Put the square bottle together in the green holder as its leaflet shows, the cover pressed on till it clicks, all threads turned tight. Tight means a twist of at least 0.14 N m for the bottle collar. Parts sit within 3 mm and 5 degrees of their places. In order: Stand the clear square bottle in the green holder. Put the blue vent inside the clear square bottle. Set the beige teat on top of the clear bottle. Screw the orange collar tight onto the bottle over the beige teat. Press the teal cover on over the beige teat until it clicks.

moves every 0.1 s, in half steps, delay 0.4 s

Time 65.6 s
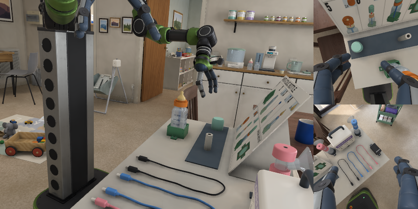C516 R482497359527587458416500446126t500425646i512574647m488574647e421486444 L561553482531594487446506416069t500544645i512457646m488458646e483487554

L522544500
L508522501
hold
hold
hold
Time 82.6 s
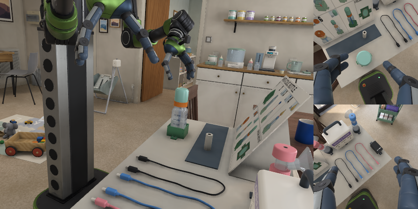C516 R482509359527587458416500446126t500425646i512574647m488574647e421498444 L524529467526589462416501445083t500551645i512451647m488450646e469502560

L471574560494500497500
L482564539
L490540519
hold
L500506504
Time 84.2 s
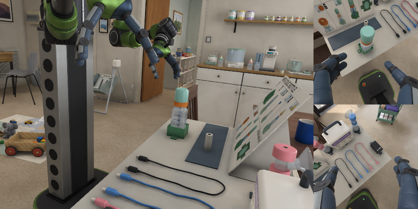C516 R482509359527587458416500446126t500425646i512574647m488574647e421498444 L513535486529585456416500445087t500553645i512449647m488448647e450502580

done
